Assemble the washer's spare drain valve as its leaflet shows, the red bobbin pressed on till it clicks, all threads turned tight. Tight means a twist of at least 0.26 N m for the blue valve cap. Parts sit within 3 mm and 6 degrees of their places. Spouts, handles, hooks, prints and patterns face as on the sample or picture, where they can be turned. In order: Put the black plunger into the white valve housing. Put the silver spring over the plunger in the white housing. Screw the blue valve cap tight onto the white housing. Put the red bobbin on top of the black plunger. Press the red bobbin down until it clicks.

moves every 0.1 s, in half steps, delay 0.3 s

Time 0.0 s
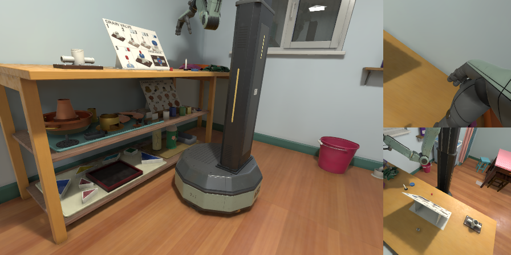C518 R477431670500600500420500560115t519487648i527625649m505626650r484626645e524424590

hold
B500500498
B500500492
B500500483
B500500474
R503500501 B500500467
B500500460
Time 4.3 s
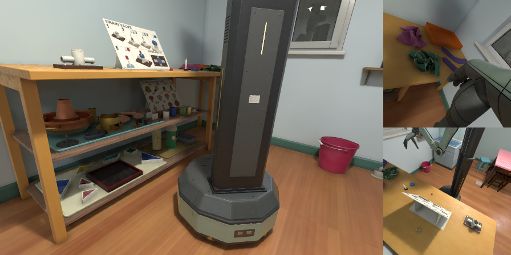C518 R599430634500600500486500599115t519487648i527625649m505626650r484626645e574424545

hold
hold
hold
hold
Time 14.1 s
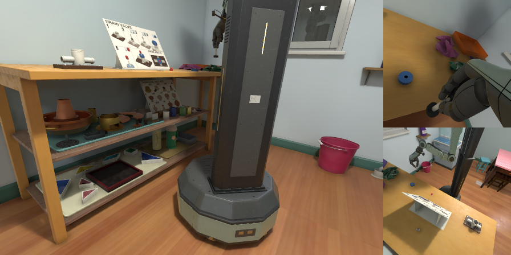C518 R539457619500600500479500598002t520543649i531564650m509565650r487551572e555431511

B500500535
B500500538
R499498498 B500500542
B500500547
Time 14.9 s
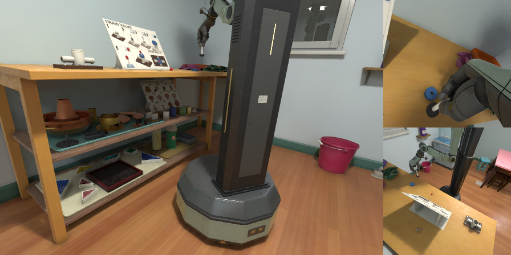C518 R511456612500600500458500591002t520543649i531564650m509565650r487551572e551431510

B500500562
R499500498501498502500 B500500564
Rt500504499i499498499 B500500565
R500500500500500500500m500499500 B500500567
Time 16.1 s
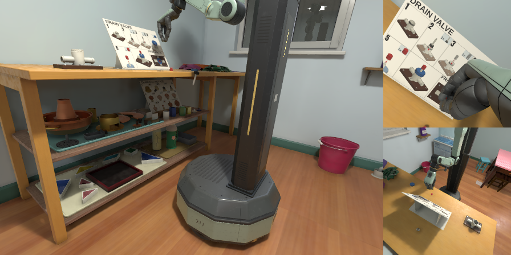C518 R454457568500600500415500553000t520548648i530562649m508562649r487551571e542431503

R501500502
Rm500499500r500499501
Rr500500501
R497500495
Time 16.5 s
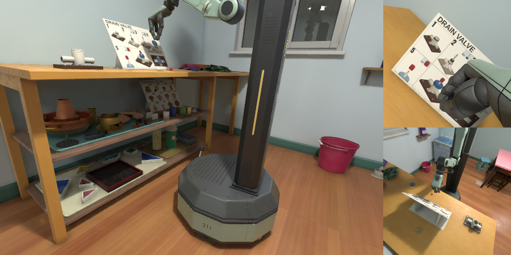C518 R447457558501600501411500546000t519548648i531561650m508562649r487550571e540431501

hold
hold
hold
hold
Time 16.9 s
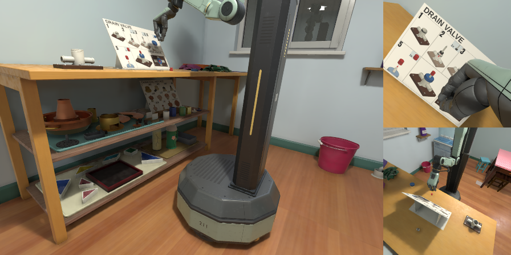C518 R449457561500600499412500547000t519548649i531561650m508561649r487550572e541431502

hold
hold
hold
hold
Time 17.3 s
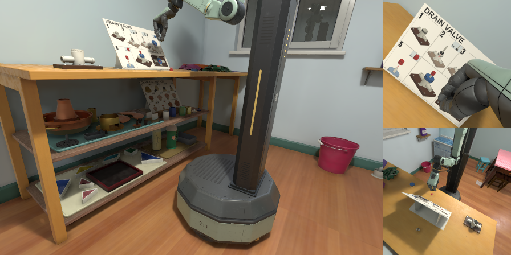C518 R449457561500600500412500547000t519548649i531561650m508561649r487550573e541431502

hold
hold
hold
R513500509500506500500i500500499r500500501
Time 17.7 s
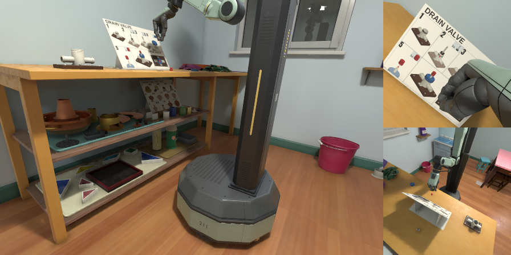C518 R449457560500600500412500547000t519548649i531561650m508561649r487550573e541431502

R528500522500512500500t500495500i500506501m500506501r500499503
R549500539500516500500t500487500i501515501m500515500r500499506
R567500553502520499500t500484500i500518500m500518500r500499506
R577502561502522499500m500513500
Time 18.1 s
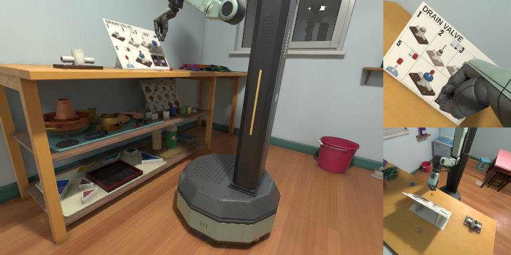C518 R450457561500600500412500548000t519548648i531561650m508561649r487550573e541431502

R578502563500522500500
R578500563500522500500
R578500563501522497500
R579502565501522497500
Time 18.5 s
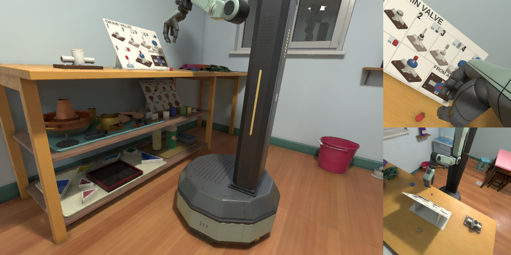C518 R466457573499600500421500562028t519533648i531580650m508580650r487548580e544431498

R579502565501522497500
R580502562501522497500
R577500561502520499500
R571500557502522499500
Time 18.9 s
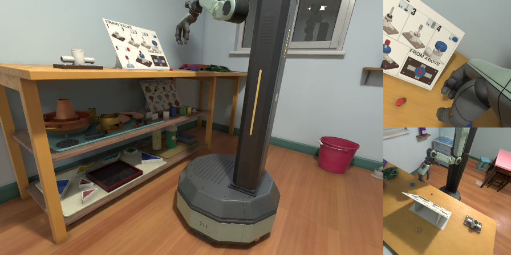C518 R483457587499600499433500574030t519532648i531581650m508581650r487548580e544431497

R561500551501522497500
R543502535501518497500
R526500523501514497500
R511500510
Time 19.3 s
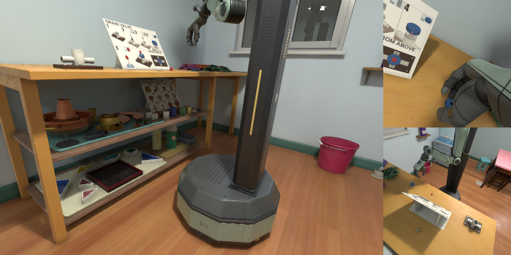C518 R499457600499600500446500584030t519532648i531581650m508581650r487548580e542431499

R504500503
hold
hold
R520500500500506500500
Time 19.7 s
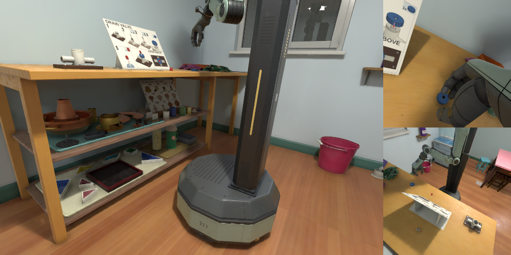C518 R505457604500600500453500588030t519532648i531581650m508581650r487548580e541431502

R541500498500514500500
R569500496500522500500
R590498495500528500500
R600500493500532500500
R602500492500534500500
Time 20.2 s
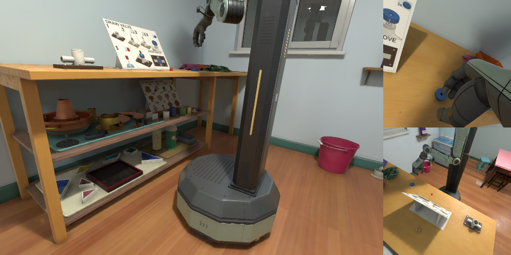C518 R509458604500600500457500590030t519532648i531581650m508581650r487548580e541431500

R601500490499534498500
R601500488501536497500
R601500486501536497500
R601500484499534498500
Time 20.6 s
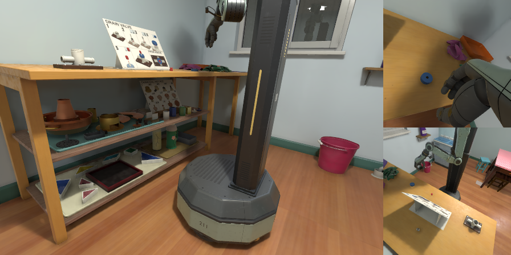C518 R530457602499600500479500598030t519532648i531581650m508581650r487548580e541431493

R600500482499534498500
R600500482499536498500
R601500479498536496500
R598500478498534496500
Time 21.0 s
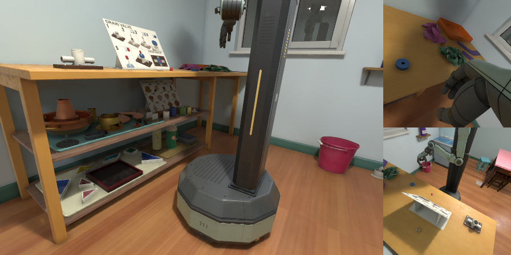C518 R552457599499600500505500600030t519532648i531581650m508581650r487548580e538431490

R589500478501532497500
R581500480501528497500
R561500485499520498500
R541500489499514498500
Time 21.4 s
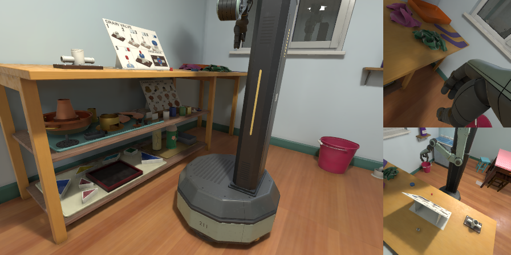C518 R573457594499600500531500595030t519532648i531581650m508581650r487548580e536431491

R520500495499508498500
hold
hold
R500500500499500498500
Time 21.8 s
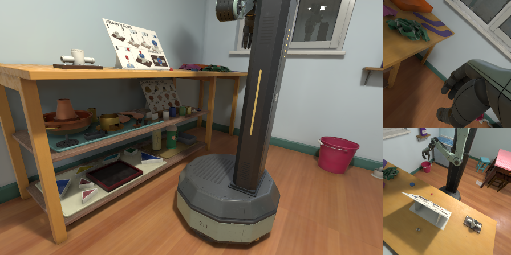C518 R587457590499600501546500589030t519532648i531581650m508581650r487548580e535431493

B496500500
B488500500
B479500500
B471500500
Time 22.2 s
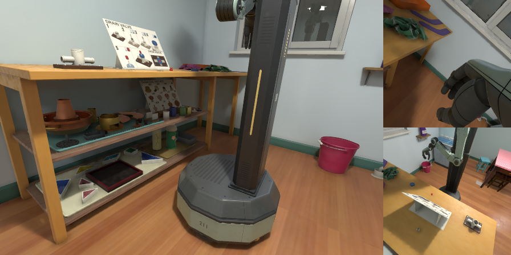C518 R588457590500600500547500588030t519532648i531581650m508581650r487548580e535431493

B463500500
B457500500
B451500500
B446500500
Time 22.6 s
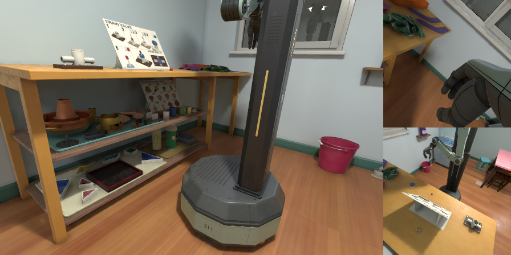C518 R595457586500600500547500588030t519532648i531581650m508581650r487548580e542431489

B443500500
B441500500
B439500500
B438500500
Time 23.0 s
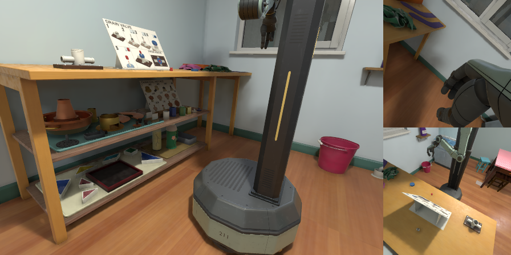C518 R610457577500600500547500588030t519532648i531581650m508581650r487548580e560431478

B440500500
B442500500
B446500500
B450500500
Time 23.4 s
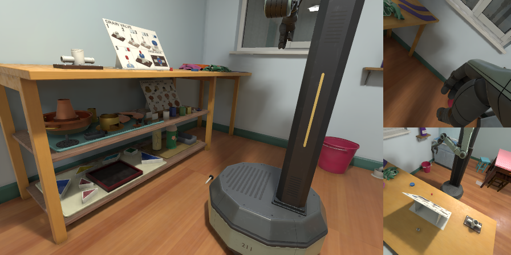C518 R633457563500600500547500588030t519532648i531581650m508581650r487548580e583431464

B456500499
B463500499
B470500500
B478500500
